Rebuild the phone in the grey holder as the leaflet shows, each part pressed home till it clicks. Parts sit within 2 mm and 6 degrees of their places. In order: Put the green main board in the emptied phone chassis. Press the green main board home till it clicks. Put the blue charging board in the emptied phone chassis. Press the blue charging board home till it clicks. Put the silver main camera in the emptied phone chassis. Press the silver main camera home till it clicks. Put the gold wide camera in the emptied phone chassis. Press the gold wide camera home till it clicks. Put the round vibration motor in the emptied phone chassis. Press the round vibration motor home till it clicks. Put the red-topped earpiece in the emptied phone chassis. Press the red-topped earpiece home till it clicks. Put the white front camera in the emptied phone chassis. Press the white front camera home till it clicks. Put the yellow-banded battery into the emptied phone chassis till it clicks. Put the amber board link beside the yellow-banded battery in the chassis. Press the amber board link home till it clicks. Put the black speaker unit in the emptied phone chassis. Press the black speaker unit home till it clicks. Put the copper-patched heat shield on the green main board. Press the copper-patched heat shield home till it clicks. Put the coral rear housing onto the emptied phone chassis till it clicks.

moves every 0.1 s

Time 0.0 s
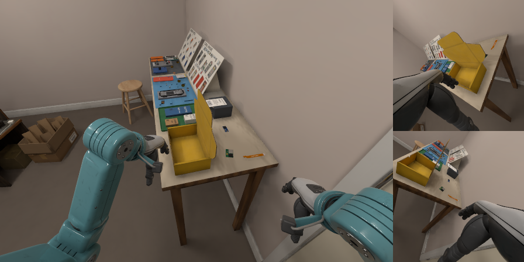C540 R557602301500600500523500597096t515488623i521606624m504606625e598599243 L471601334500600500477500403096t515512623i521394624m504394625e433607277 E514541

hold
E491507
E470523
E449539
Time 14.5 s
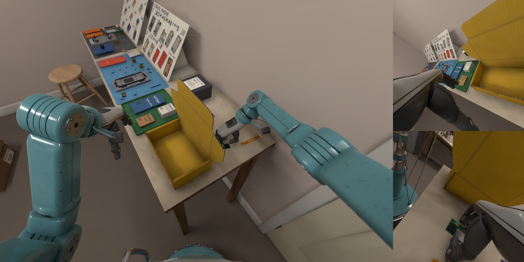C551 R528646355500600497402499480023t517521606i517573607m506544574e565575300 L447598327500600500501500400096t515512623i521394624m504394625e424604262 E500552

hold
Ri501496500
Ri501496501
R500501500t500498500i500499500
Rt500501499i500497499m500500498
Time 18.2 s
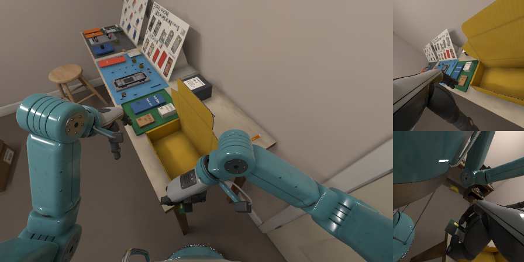C551 R490616287500600497401499486018t517524607i517569607m506545565e578597276 L447598327500600500501500400096t515512623i521394624m504394625e424604262 E500552

R452499489
R460499491
R471499493
R482499496
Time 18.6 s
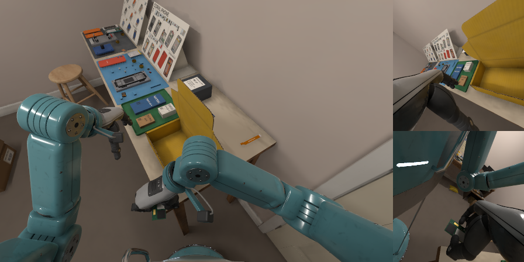C551 R475615283500600497401500487018t517524607i517569607m506545565e562598278 L447598327500600500501500400096t515512623i521394624m504394625e424604262 E500552

hold
hold
hold
hold
hold
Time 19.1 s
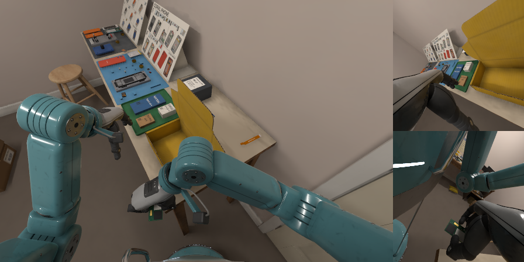C551 R474615283500600497401499487018t517524607i517569607m506545565e561598278 L447598327500600500501500400096t515512623i521394624m504394625e424604262 E500552

B499505498
B499515496
B500527493
B500538490
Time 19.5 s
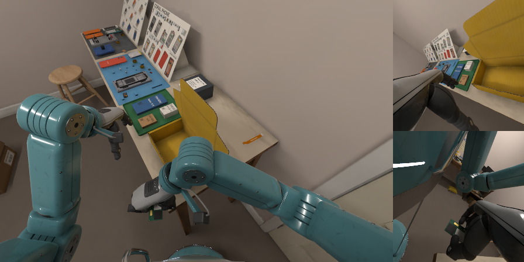C551 R474615283499600497401499487018t517524607i517569607m506545565e560598278 L446598327500600500501500400096t515512623i521394624m504394625e424604262 E500552

B499547487
R499500500 B499554485
B500560483
B500564482
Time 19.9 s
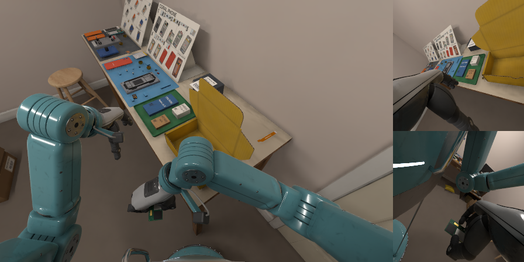C551 R474615283499600497401499487018t517524607i517569607m506545565e560598278 L447598327500600500501500400096t515512623i521394624m504394625e424604262 E500552

B499566481
B499566481
B500564482
B500561483
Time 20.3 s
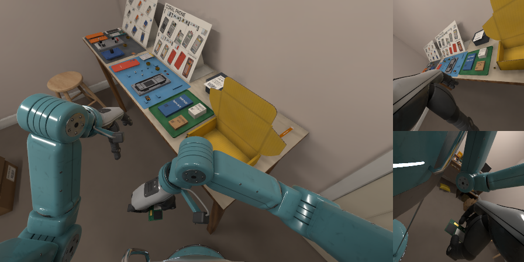C551 R474615283500600497401499487018t517524607i517569607m506545565e561598278 L447598327500600500501500400096t515512623i521394624m504394625e424604262 E500552

B499555484
B499548486
B500539489
B500530492
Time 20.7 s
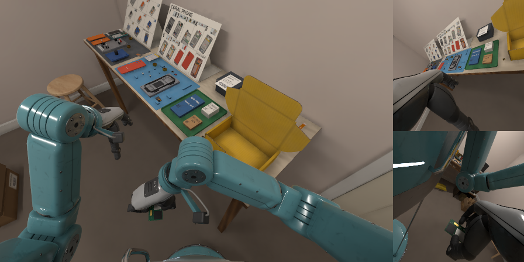C551 R474615283500600497401499487018t517524607i517569607m506545565e561598278 L447598327500600500501500400096t515512623i521394624m504394625e425604262 E500552

B500519495
B500508498
B504504498
B511507496
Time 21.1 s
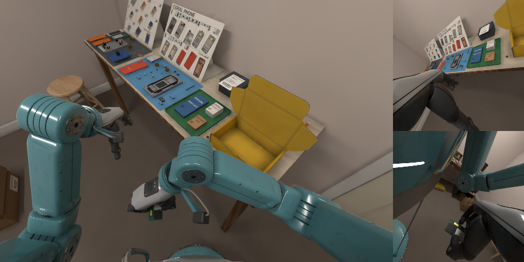C551 R474615283500600497401499487018t517524607i517569607m506545565e560598279 L447598327500600500501500400096t515512623i521394624m504394625e424604262 E500552

B521513493
B530519491
B538524488
B545528486
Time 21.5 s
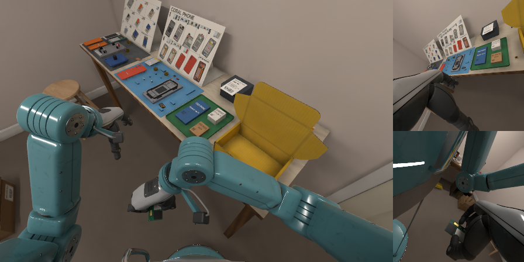C551 R474615283499600497401499487018t517524607i517569607m506545565e560598278 L447598327500600500501500400096t515512623i521394624m504394625e424604262 E500552

B550531484
B554533483
B556534482
B557534482
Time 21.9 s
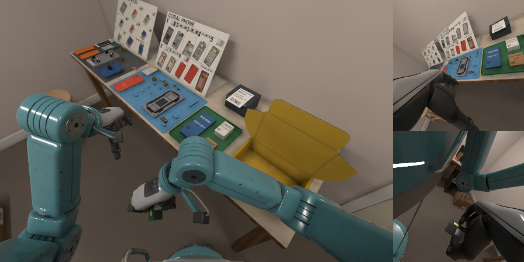C551 R474615283500600497401499487018t517524607i517569607m506545565e561598278 L447598327500600500501500400096t515512623i521394624m504394625e424604262 E500552

B556534482
B554533483
B550531484
B545527486
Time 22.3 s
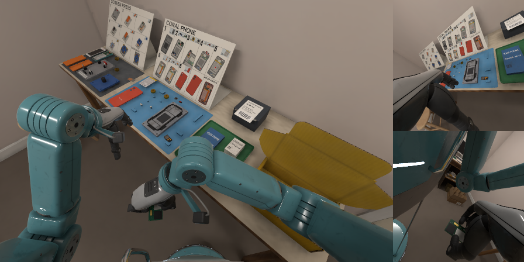C551 R474615283500600497401499487018t517524607i517569607m506545565e561598278 L447598327500600500501500400096t515512623i521394624m504394625e424604261 E500552

B539523488
B532519490
B523514492
B513509495
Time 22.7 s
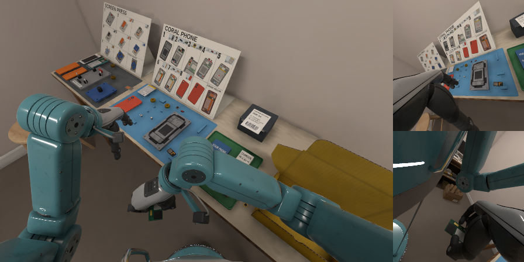C551 R474615283500600496401499487018t517524607i517569607m506545565e561598278 L447598327500600500501500400096t515512623i521394624m504394625e425604261 E500552

B505504498
B505504498
B511510496
B520518493
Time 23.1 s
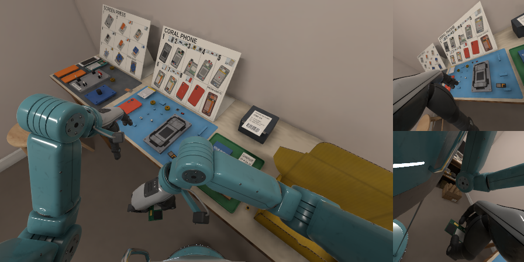C551 R474615283499600497401499487018t517524607i517569607m506545565e560598279 L446597327500600500501500400096t515512623i521394624m504394625e423604262 E500552

B529525490
B536531487
B541536484
B544539483
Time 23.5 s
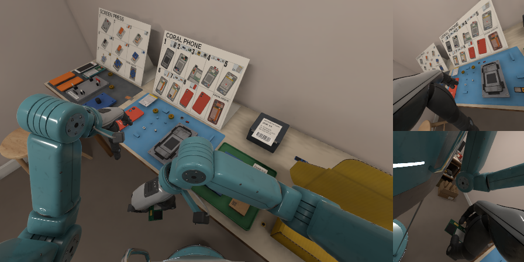C551 R474615283499600497401499487018t517524607i517569607m506545565e560598278 L447598327500600500501500400096t515512623i521394624m504394625e424604262 E500552

B548542482
B550543481
B550543481
B549543482
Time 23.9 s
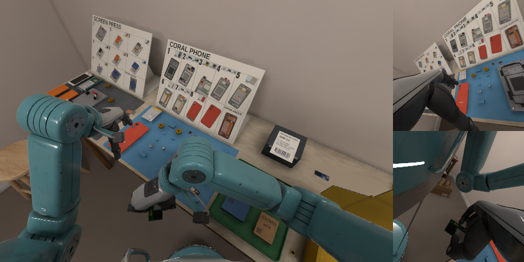C551 R474615283500600497401499487018t517524607i517569607m506545565e561598278 L447598327500600500501500400096t515512623i521394624m504394625e424604261 E500552

B547541482
B544538483
B539534485
B533529487
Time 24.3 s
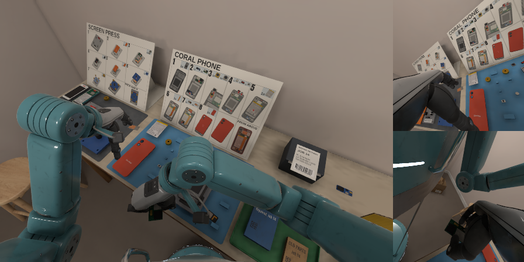C551 R474615283500600497401499487018t517524607i517569607m506545565e561598278 L447598327500600500501500400096t515512623i521394624m504394625e424604261 E500552

B527524490
B519517493
B511510496
hold
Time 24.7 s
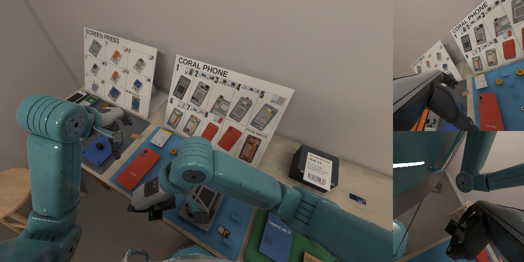C551 R474615283500600496401499487018t517524607i517569607m506545565e561598278 L447598327500600500501500400096t515512623i521394624m504394625e425604261 E500552

hold
hold
hold
hold
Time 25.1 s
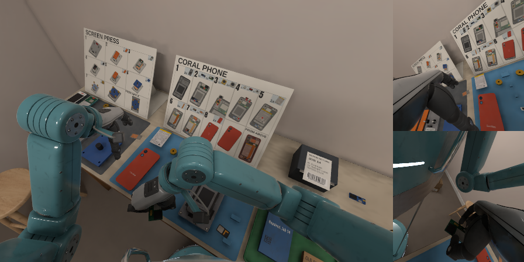C551 R474615283500600497401499487018t517524607i517569607m506545565e561598278 L447598327500600500501500400096t515512623i521394624m504394625e424604262 E500552

R504501502500499500500
R509503505500498500500
R513505509500494500500
R517507511500490500500
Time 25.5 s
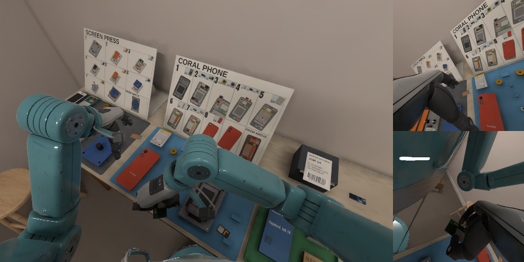C551 R477616285500600497401499483018t517524607i517569607m506545565e564598279 L447598327500600500501500400096t515512623i521394624m504394625e424604262 E500552

R521509514500487500500
R526511517500484500500
R530512520499481500500
R534513522499479500500
